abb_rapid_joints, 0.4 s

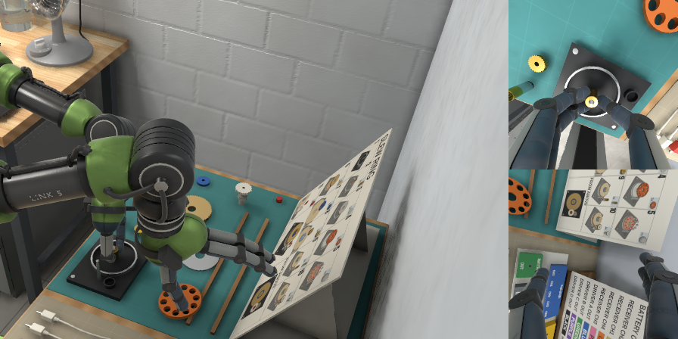R joints -17 20 88 0 -109 0, 639 -48 234, 59 19 -78, 75 23 62, 126, tips 0 -75 146, 12 74 147, -12 74 147. L joints -8 -12 93 38 -69 102, 386 118 38, 0 2 -100, 26 -97 -2, 8, tips 0 13 146, 12 -13 147, -12 -10 146. Torso joints 839. Camera 736 -551 854, -11 77 -62, 97 23 11
T_ROB_R: MoveAbsJ [-17.1,19.5,87.7,0.2,-108.6,-0.5], vmax, fine, tool0;
T_ROB_R: g_MoveTo 126.1;
T_ROB_R: Set_thumb [0.0,-74.9,145.6];
T_ROB_R: Set_index [11.5,73.7,146.7];
T_ROB_R: Set_middle [-11.5,73.7,146.7];
T_ROB_L: MoveAbsJ [-7.8,-12.3,93.2,38.2,-68.6,102.0], vmax, fine, tool0;
T_ROB_L: g_MoveTo 7.7;
T_ROB_L: Set_thumb [0.0,13.1,145.6];
T_ROB_L: Set_index [11.5,-13.0,146.6];
T_ROB_L: Set_middle [-11.5,-10.3,146.3];
Set_torso [839.0];

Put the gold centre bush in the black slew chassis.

T_ROB_R: Set_index [11.5,73.6,146.8];
T_ROB_R: Set_middle [-11.5,73.6,146.7];
T_ROB_L: MoveAbsJ [-7.8,-12.1,91.9,38.5,-67.7,101.3], vmax, fine, tool0;
T_ROB_L: g_MoveTo 0.0;
T_ROB_L: Set_thumb [0.0,8.6,143.8];
T_ROB_L: Set_index [11.5,-9.0,145.6];
T_ROB_L: Set_middle [-11.5,-6.7,145.1];
